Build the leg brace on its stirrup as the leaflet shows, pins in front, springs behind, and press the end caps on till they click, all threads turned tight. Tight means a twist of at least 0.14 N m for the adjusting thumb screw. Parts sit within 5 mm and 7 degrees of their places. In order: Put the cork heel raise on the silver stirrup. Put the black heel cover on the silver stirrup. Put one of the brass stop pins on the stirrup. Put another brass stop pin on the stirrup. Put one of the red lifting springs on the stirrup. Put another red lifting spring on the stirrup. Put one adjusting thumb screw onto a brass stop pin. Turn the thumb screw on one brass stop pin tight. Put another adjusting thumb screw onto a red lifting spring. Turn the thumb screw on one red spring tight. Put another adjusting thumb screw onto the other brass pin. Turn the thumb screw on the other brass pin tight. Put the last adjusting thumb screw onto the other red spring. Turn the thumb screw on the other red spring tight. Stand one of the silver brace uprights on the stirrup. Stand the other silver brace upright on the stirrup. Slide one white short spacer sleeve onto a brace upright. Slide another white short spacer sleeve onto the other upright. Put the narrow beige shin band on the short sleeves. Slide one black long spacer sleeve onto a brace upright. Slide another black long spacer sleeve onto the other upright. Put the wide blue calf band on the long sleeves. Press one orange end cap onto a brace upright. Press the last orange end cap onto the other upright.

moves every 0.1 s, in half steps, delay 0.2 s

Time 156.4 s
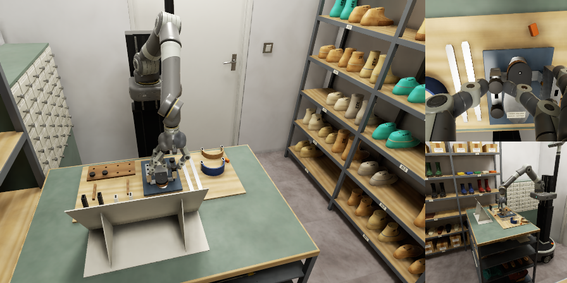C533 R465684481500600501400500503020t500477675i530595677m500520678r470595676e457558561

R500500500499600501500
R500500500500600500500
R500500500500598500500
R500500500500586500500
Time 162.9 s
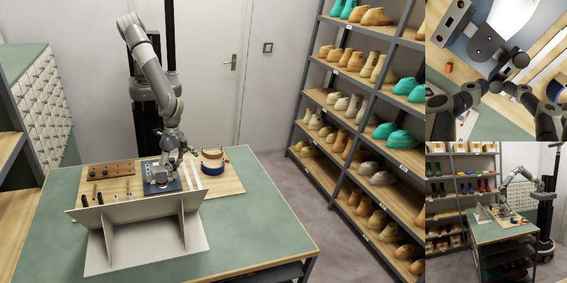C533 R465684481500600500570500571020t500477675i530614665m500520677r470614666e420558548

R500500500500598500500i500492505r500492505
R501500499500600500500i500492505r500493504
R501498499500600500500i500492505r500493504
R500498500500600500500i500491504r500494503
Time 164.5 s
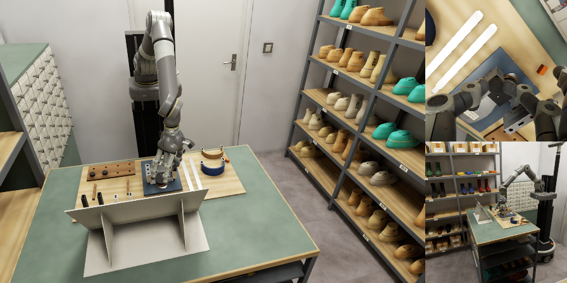C533 R465684481500600500434500425020t500477675i530595676m500520678r470596676e448555558

R499500499500600500500
R500498500500600500500
R500498500500600500500
R500500500500600500500
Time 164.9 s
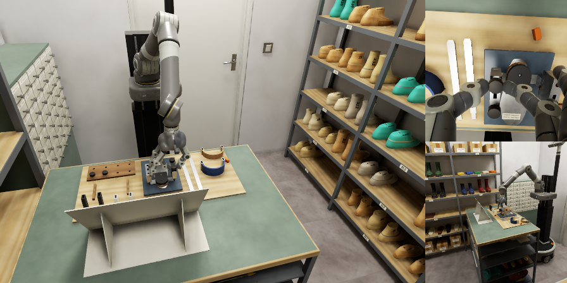C533 R465684481500600500400500493020t500477675i530595676m500520678r470596676e454557560

R500500500499600501500
R499498501499600501500
R499500501500600500500
R500500500500598500500
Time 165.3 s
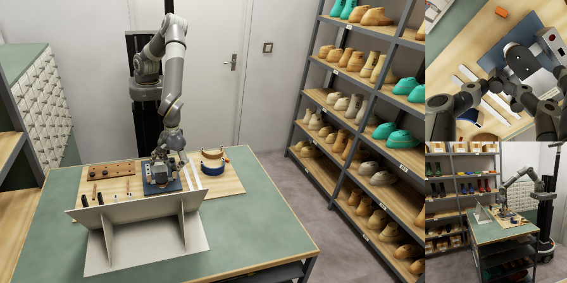C533 R465684481500600500424500565020t500477675i530595676m500520678r470596676e463560564

R500498500501588501500
R500498500500570500500
R500500500500540500500
R499498501
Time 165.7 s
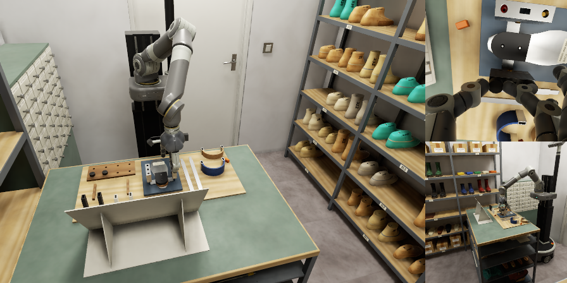C533 R465684481500600500481500598020t500477675i530595676m500520678r470596676e470565566

hold
hold
hold
Rt500506498m500493497r500499500
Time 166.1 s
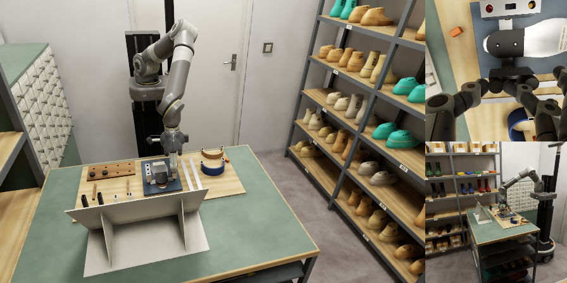C533 R465684481500600500486500599020t500477676i530595676m500520678r470596676e471565566

Rt500502499m500497499
Rt500499500m500501500r500501500
Rt500498500m500502500r500501500
Rt500497500m500503500
Rt500497500m500503500
R500500500
Ri500510495m500502500r500509495
R500500500500496500500t500499500i500517491m500502500r500516491
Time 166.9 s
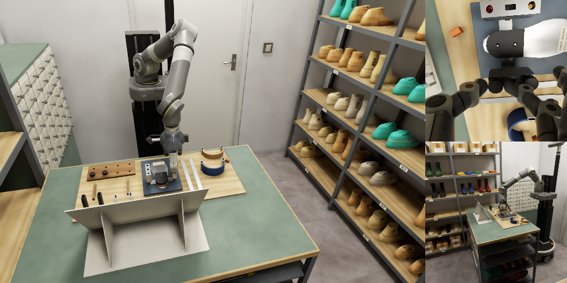C533 R465684481500600500486500599027t500474676i530595676m500524678r470596676e471565566

R500500500500470500500t500499500i500517491r500521487
R500500500500440500500i500516489r500519487
R499498499500418500500i500514489r500511491
R497498500500406500500i500511491r500508493
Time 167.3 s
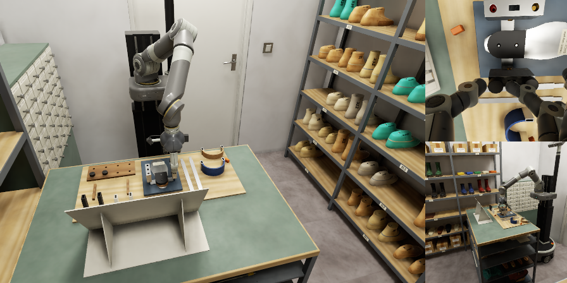C533 R465684481500600500470500595030t500472676i530611668m500526678r470613666e468563565

R500500500500402500500i500508494
R500500500500400500500
R500500500501400499500
R499500499501400499500r500501499
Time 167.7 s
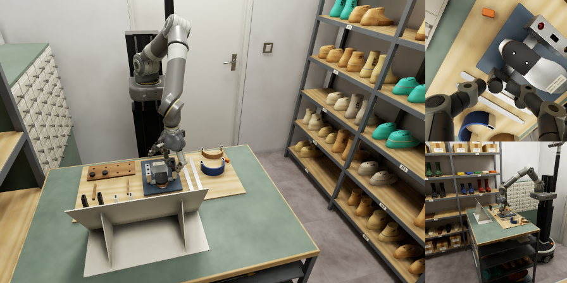C533 R465684481499600500414499551030t500472676i530624657m500526678r470623658e460559563

R499498499500400500500
R501498499500400500500
R501500501501400499500
R500500500501402499500
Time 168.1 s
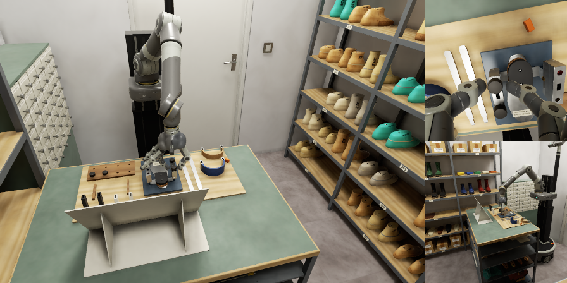C533 R465684481499600500403499475030t500472676i530625657m500526678r470624657e452557560

R499498499500402500500
R500500500500400500500
R500500500501400499500
R500500500501400499500
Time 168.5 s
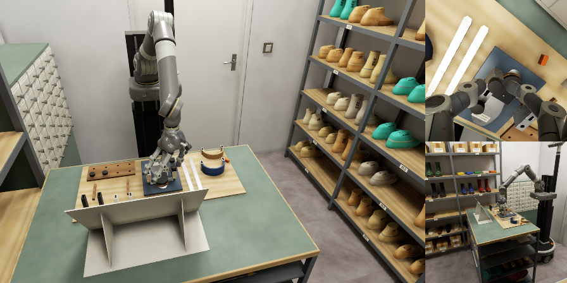C533 R465684480499600500448499415030t500472676i530625657m500526678r470624657e445555557

R500500500500400500500
R501500501500400500500
R500500500500400500500
R499500499500402500500
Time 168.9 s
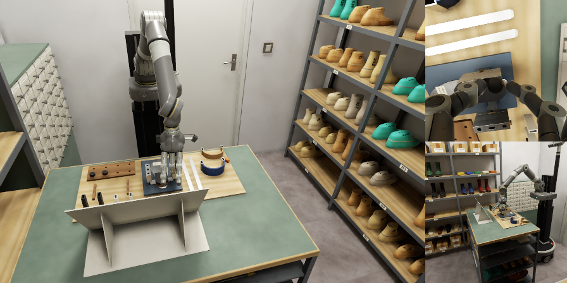C533 R465684481500600500523500403030t500472676i530625657m500526678r470625657e437555554

R500500500500402500500
R501500501500400500500
R501500501500400500500
R499500501503402500500
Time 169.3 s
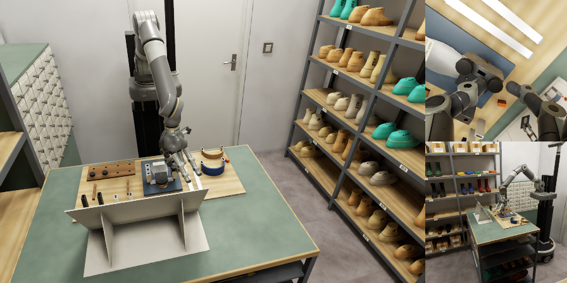C533 R465684481500600499585500447030t500472676i530625657m500526678r470625657e430555552

R499500501501400501500
R500500500500400500500
R500500500500402500500
R500500500500402500500
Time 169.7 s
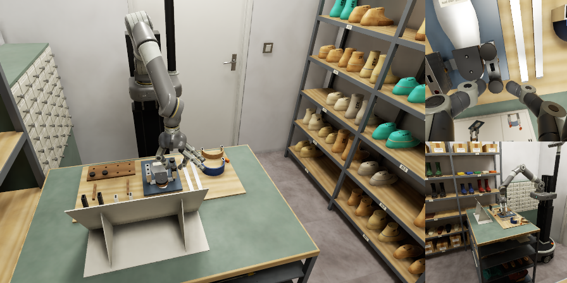C533 R465684481500600500598500522030t500472676i530625657m500526678r470625657e424557549

R499500501500412500500
R499500501500430500500
R500500500500462500500
R501500499500488500500
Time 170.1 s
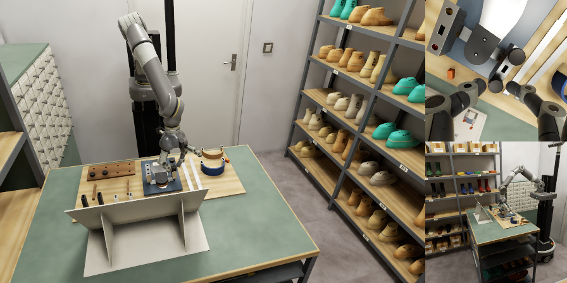C533 R465684481500600500560500580030t500472676i530625657m500526678r470625657e418558547

R500500500
Rt500504500m500496500
Rt500505500m500495500
hold
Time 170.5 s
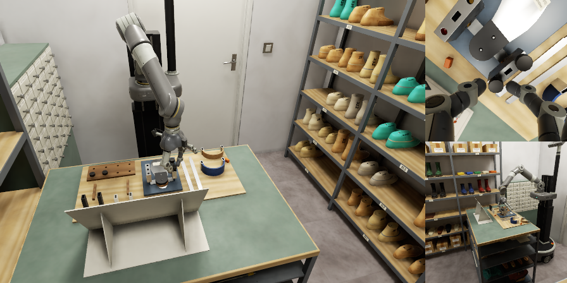C533 R465684481500600500551500586030t500472676i530625657m500526678r470625657e418558547

Rt500505500m500495500
Rt500499500m500495500
Rt500501500m500499500
Rt500504499i500499501m500495498r500498502
Rt500508498i500496504m500492497r500493506
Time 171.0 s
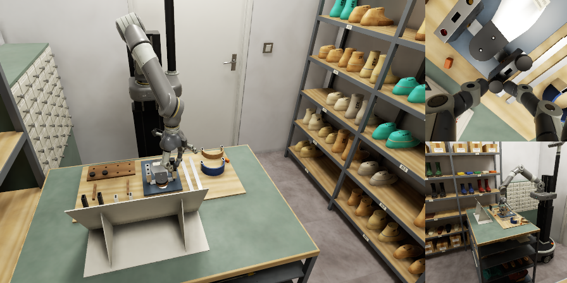C533 R465684481500600500551500586022t500475676i530625657m500521678r470624657e418558547

R500500500500506500500t500509497i500491507m500489496
R500500500500532500500i500491507r500492506
R500500500500560500500t500509497i500492506m500488496r500492506
R500498500500582500500i500492506r500492506
R500498500500598500500i500492505r500492505
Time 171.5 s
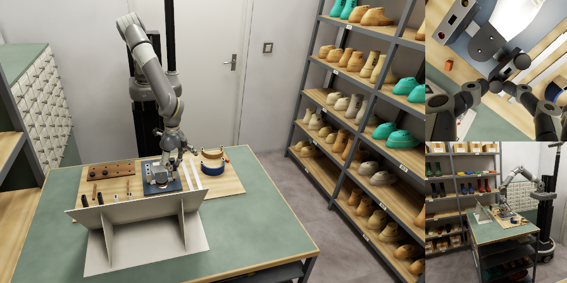C533 R465684481500600500565500576019t500477676i530616664m500520678r470617663e420558548

R501500499500602500500i500492505r500492505
R501498499500602500500i500492505r500492505
R501498499500604500500i500492505r500492505
R501500499500604500500i500492504r500492505
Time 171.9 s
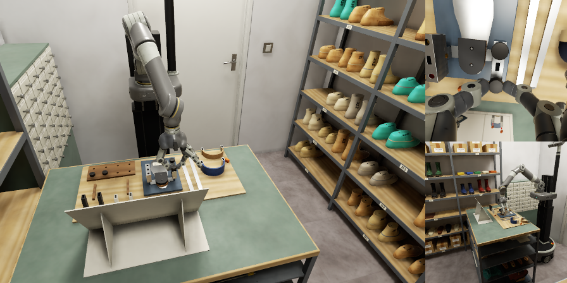C533 R465684481500600500599500512019t500478676i530607670m500520678r470607670e426556550

R500498500500602500500
R500498500500602500500
R500500500499602501500t500508497i500496501
R500498500499602501500
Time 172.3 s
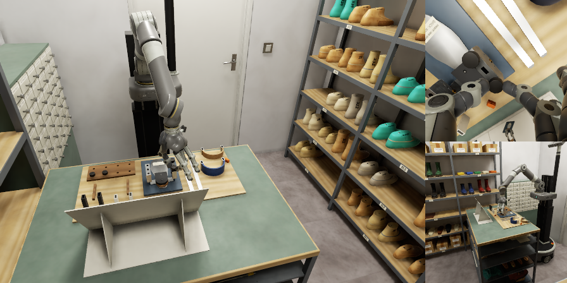C533 R465684481500600501578500437019t500477676i530598675m500520678r470599675e433555552

R500498500500604500500
R499500499500604500500
R499498499500602500500
R500498500500602500500
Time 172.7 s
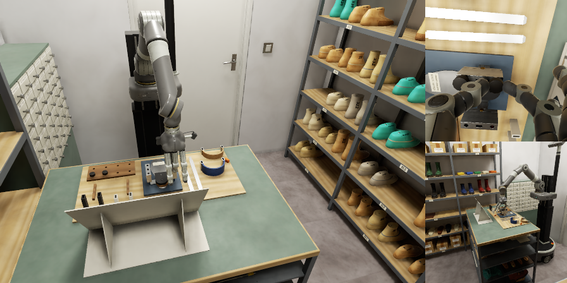C533 R465684481500600500509501400019t500477676i530594676m500520678r470598675e440555555

R500500500499604501500
R500498500499604501500e529502511
R500498500500602500500
R499500499500602500500
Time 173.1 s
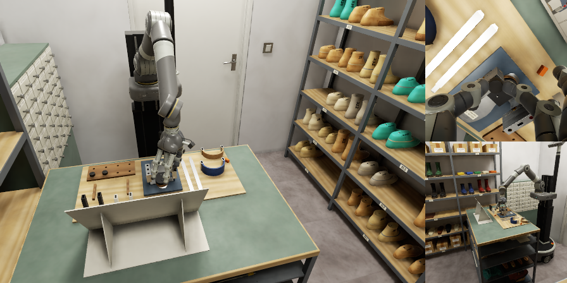C533 R465684481500600500434500424019t500477676i530594676m500520678r470598675e448555558

R500498500499602501500
R500498500499600501500
R499498501500590500500
R500498500500574500500
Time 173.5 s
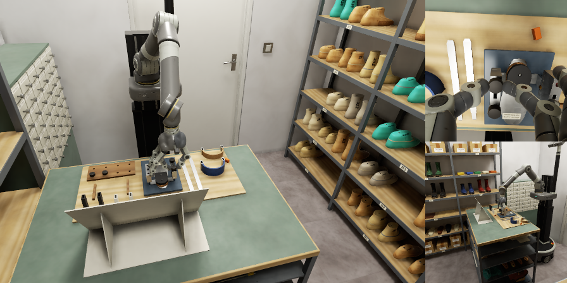C533 R465684481500600500400500494019t500477676i530594676m500520678r470598675e455557561

R499498499500542500500
hold
hold
R500498500499514501500t500510497i500502500m500485495r500501499
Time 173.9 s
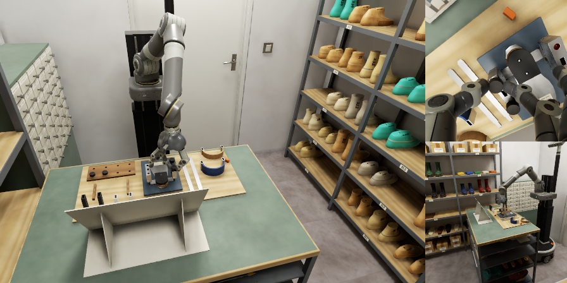C533 R465684481500600500407500538019t500477676i530594676m500520678r470598675e459559562

R500498500499530501500t500516494i500503499m500477490
R500498500500540500500t500518493i500501500m500473488
R499498501500548500500t500518493m500472487r500498500
R499498501500550500500t500518493i500498501r500497501
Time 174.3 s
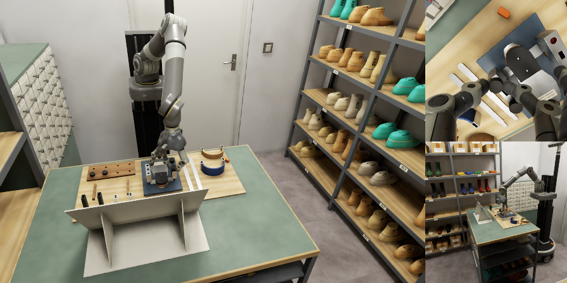C533 R465684481500600500414500551018t500478676i530597675m500520678r470599675e461560563

R499498501500550500500r500496501
R499498501500550500500r500498501
R499498501500550500500
R500498500500550500500
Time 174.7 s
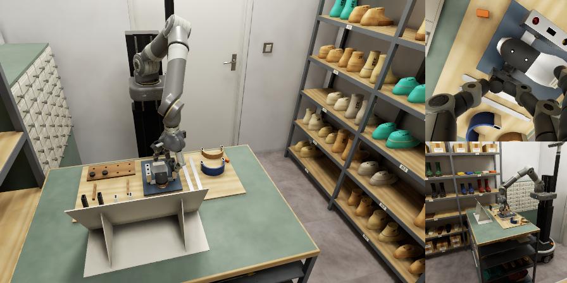C533 R465684481500600500440500580018t500478676i530595676m500519678r470595676e466562564

R500498500500548500500
R499498501500544500500
R500498500500536500500
R501498501500520500500
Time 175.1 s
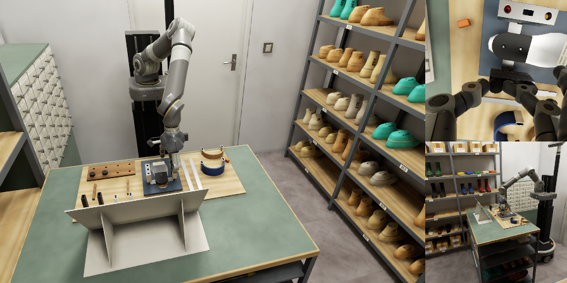C533 R465684481500600500473500596018t500478676i530595676m500519678r470595676e469564566

hold
R501498501500502500500
hold
Rt500514495m500479491
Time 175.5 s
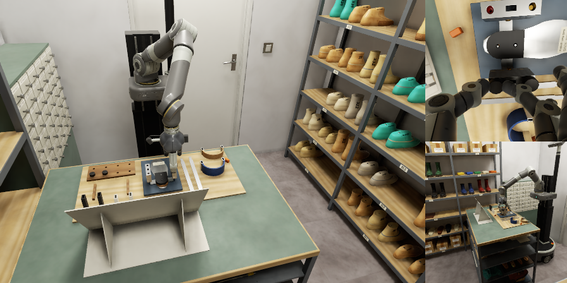C533 R465684481500600501486499599019t500477676i530595676m500520678r470595676e470565566

Rt500505499m500493498
Rt500499500m500501500
Rt500498500m500502500
Rt500497500m500503500
Rt500496500m500504500
R500500500t500494500i500514492m500506500r500514492
Rt500496500i500520489m500504500r500520489
Ri500522486r500520488
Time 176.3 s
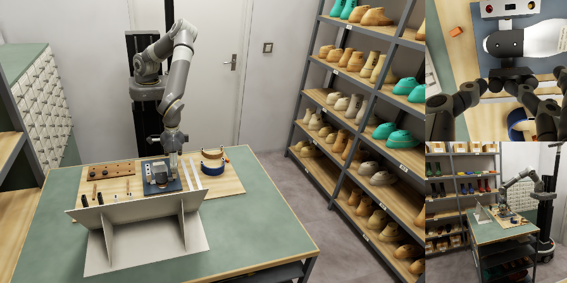C533 R465684481500600501486499599028t500473676i530597675m500524678r470597675e471565566

Ri500517488r500517488
Ri500511491r500511491
Rr500508493
Ri500504497r500505496
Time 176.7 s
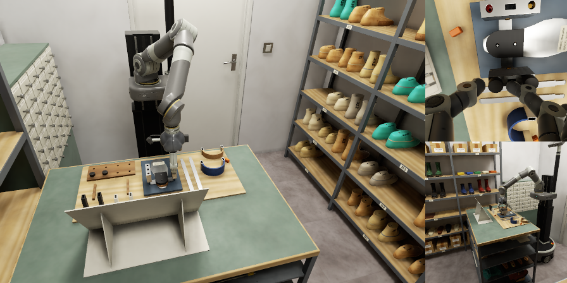C533 R465684481500600501486499599033t500471676i530621660m500526678r470620661e471565566

hold
hold
R500486500
R497470500
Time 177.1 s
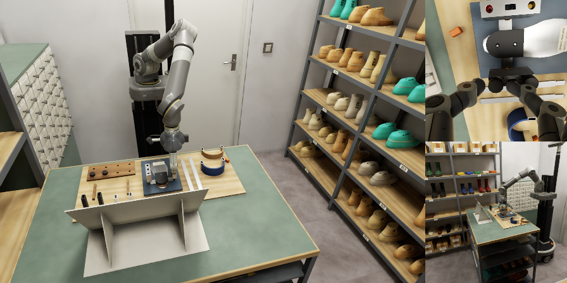C533 R465684481500600501486499599033t500471676i530625657m500526678r470625657e471565566

R487460504499494499500
R470460506500488500500
R440472509500478500500
R415486511500464500500
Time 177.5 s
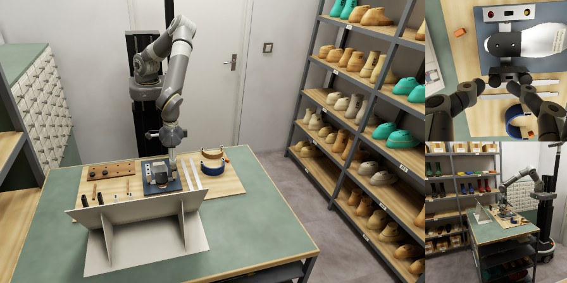C533 R462676482500600500481500598033t500471676i530625657m500527678r470625657e468560568

R397498516500442500500
R395506516500424500500t500499500m500502500
R402512515501412501500
R412514513501406501500m500501500
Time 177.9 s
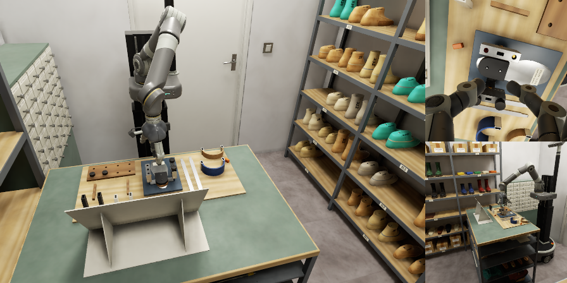C533 R441675485500600499442501582033t500470676i530625657m500527678r470625657e454551566

R420514511500404500500
R424514513500404500500
R426516511500404500500
R426520511500404500500
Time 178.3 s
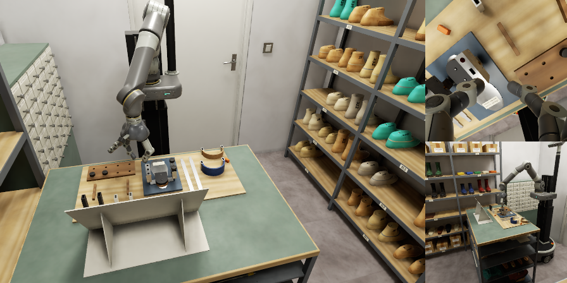C533 R423678487500600500402500521035t500470676i530625657m500528678r470625657e438547562

R423522511500404500500
R416526515501406501500
R407534515501412501500
R402542515500422500500
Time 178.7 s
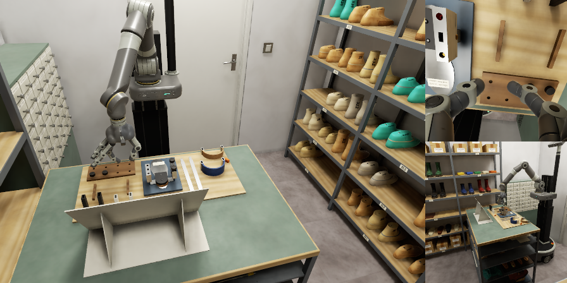C533 R405684490500600500414500449035t500470676i530625657m500528678r470625657e422546559

R406550513500442500500
R422552512500460500500
R453546508500478500500
R479534503500490500500
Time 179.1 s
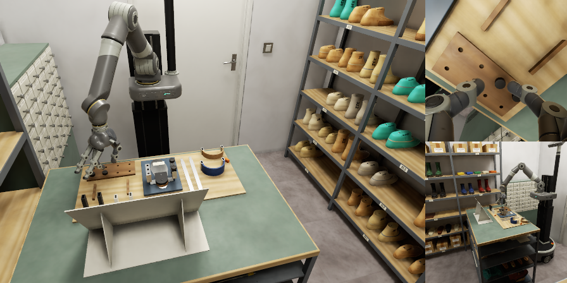C533 R385694493500600500447500415035t500470676i530625657m500528678r470625657e406550554

R493516501
R499504501
hold
hold
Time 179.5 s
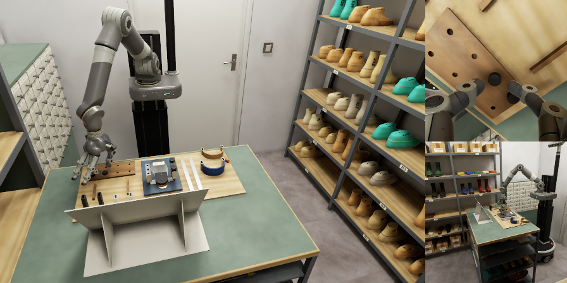C533 R382699493500600500451500413035t500470676i530625657m500528678r470625657e404553552

R501512501499500499500
R501522501
R500526503
R500524500
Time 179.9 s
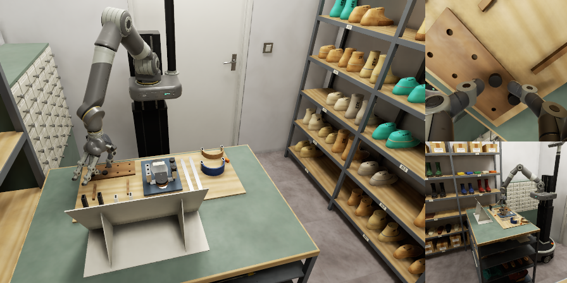C533 R383701494500600500451500413035t500470676i530625657m500528678r470625657e403554551

R500516500
hold
hold
Rt500506500m500494500
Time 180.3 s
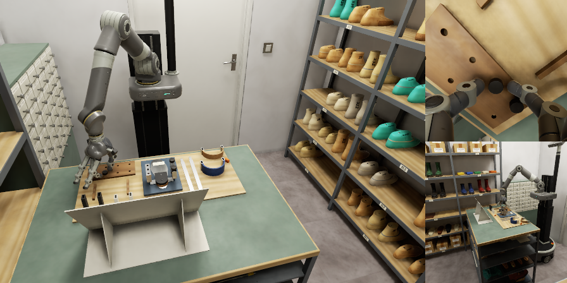C533 R383705494500600500451500413035t500470676i530625657m500528678r470625657e402556549

hold
Rt500506500m500494500
Rt500506500m500494500
Rt500506500m500494500
Rt500506500m500494500
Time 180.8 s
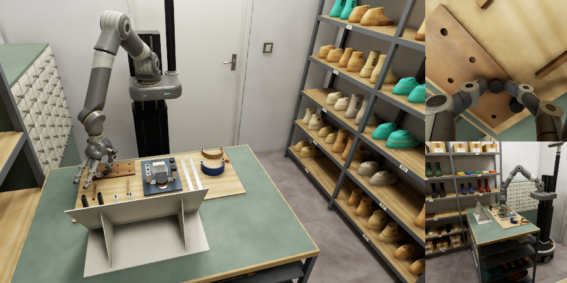C533 R383705494500600500451500413022t500476676i530625657m500521679r470625657e402556549

Rt500503498m500496498r500499501
Rt500505497i500497502m500491496r500495504
Rt500508496i500493506m500487494r500493506
Ri500492507r500493506
Ri500492506r500492506
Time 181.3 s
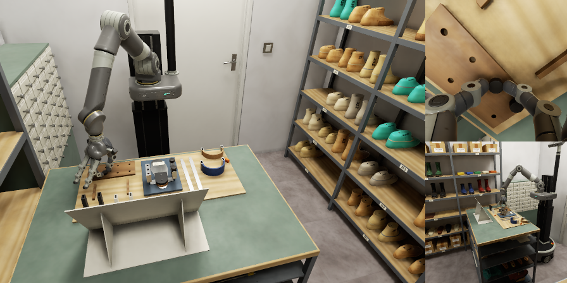C533 R382705494500600500451500413020t500477676i530623659m500520678r470622659e402556549

Ri500492506m500488496r500492506
Ri500492506r500492506
Ri500492505r500492505
Ri500492505r500492505
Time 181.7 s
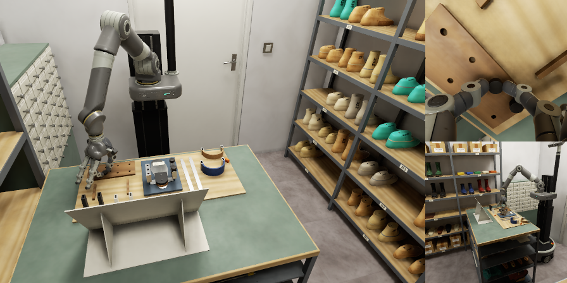C533 R382705494500600500451500413019t500477676i530613666m500519678r470613666e402556549

R500492500i500496503r500492505
R500480500i500494503r500492505
R508466500499496501500
R523452498500488500500i500501499r500496502
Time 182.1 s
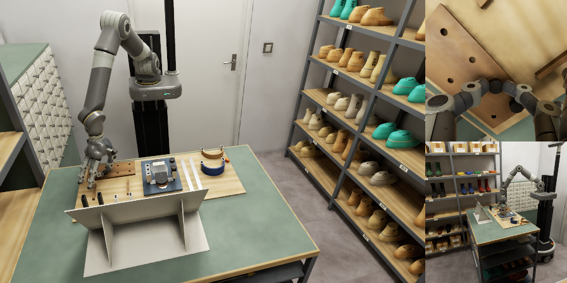C533 R382704494500600500451500413019t500477676i530607671m500520678r470604672e403555550

R546444493500476500500
R570446490500458500500
R583450489501438501500r500499500
R585456489501420501500
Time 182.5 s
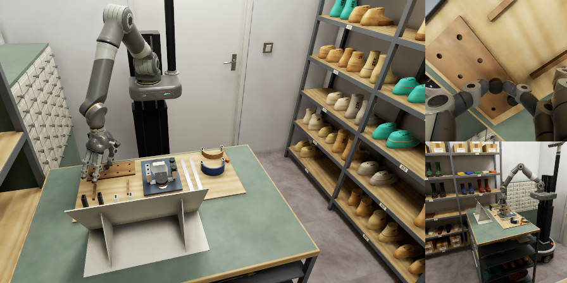C533 R390693493500600499463499407019t500477676i530601674m500520678r470599675e407548556

R583462489503408500500r500498501
R583466489503406500500r500497501
R585468489500410500500
R592472488500416500500
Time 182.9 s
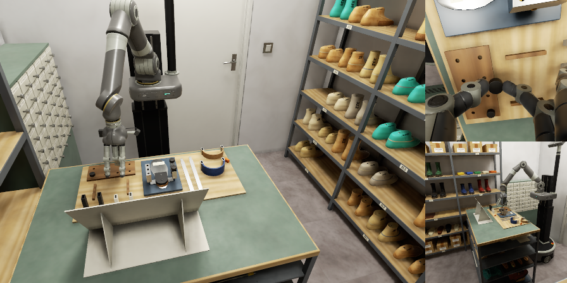C533 R408684490500600500526500403019t500477676i530603674m500520678r470597675e410544560

R590478488500434500500
R580490489501456499500
R560502491501474499500
R537514496500488500500
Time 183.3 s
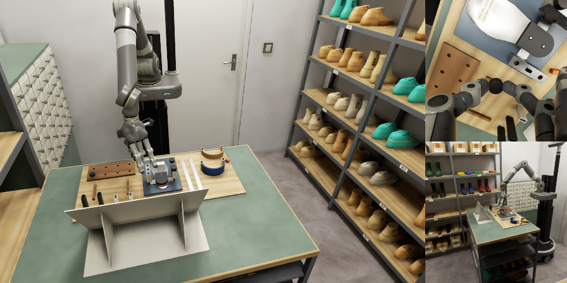C533 R428678488500600500574500433019t500477676i530603674m500520678r470595676e414544560

R517516498499496499500
hold
R499500501500500500500
hold
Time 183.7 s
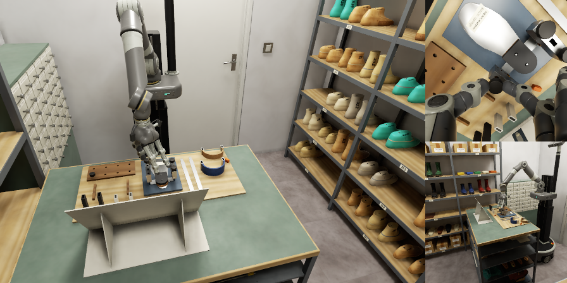C533 R435681487500600500580500440019t500477676i530603674m500520678r470595676e416546558

hold
R500506500
R501510499
R501512499
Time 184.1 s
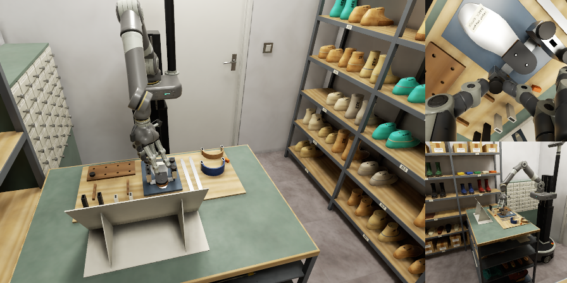C533 R435681487500600500580500440019t500477676i530603674m500520678r470595676e416546558

R500510500
R499506501
hold
hold
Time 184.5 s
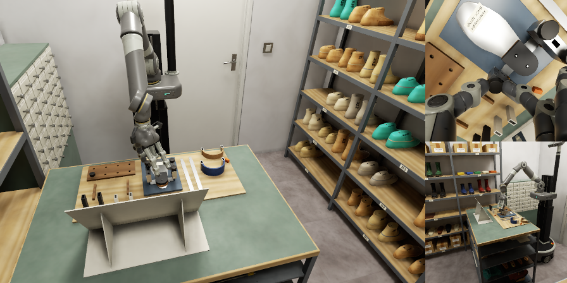C533 R435683487500600500580500440019t500477676i530603674m500519678r470595676e416547557

R500500500500530500500
R500500500500564500500
R500500500500584500500
R500500500500596500500
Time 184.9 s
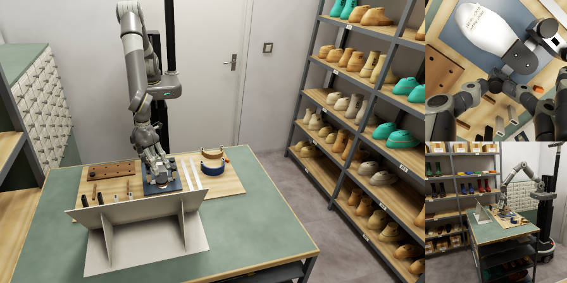C533 R435683487500600500569500428019t500477676i530603674m500519678r470595676e418547558

R500500500500600500500
R500500500500602500500
R500500500500602500500
R500500500500602500500
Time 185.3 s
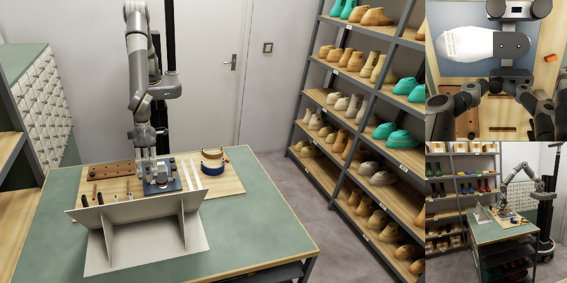C533 R435683487500600500503500400019t500477676i530603674m500519678r470595676e426547559

R500500500500602500500
R500500500500600500500
R500500500500600500500
R500500500500602500500e531508504
